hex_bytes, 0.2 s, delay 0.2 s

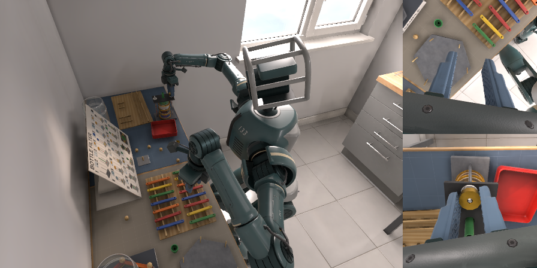R -160 807 1187, 0 100 0, 54 0 -84, 25. L -13 638 447, -13 98 11, 63 0 77, 32. Base. Camera 979, 1 69 72, 100 -2 0

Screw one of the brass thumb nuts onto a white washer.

800800800800800800A33800800800800800800B48800800800
